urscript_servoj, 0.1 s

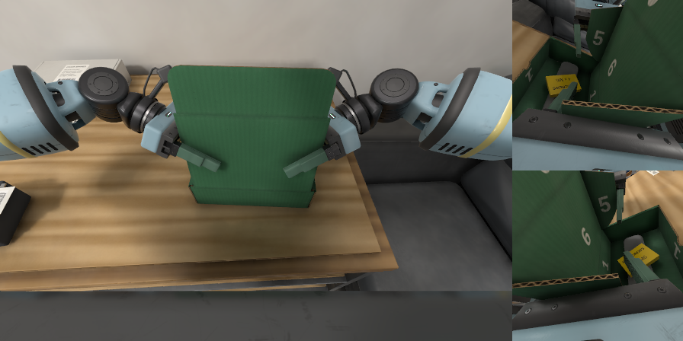R joints 107 45 -89 100 145 -55 122, 458 -54 957, -29 86 -42, 94 16 -31, 90. L joints 109 48 -91 101 146 -53 121, 464 72 959, -24 -87 -43, -95 12 29, 72. Torso joints 393. Base. Head 0 55. Camera 191 0 1286, 57 0 -82, 0 -100 0
servoj([1.8661, 0.7883, -1.5514, 1.7418, 2.5258, -0.9546, 2.1244]) # right
rq_move(45) # right
servoj([1.9042, 0.8394, -1.5913, 1.7615, 2.5427, -0.9300, 2.1039]) # left
rq_move(88) # left
set_torso([0.393])
set_base([0.000, 0.000, 0.0000])
set_head([-0.0005, 0.9594])

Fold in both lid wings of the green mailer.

servoj([1.7803, 0.7238, -1.4707, 1.6172, 2.5426, -1.0791, 2.2227]) # right
servoj([1.7949, 0.7771, -1.4907, 1.6352, 2.5524, -1.0677, 2.1954]) # left
rq_move(116) # left
set_torso([0.392])
set_base([0.000, 0.000, 0.0004])
set_head([-0.0028, 0.9593])
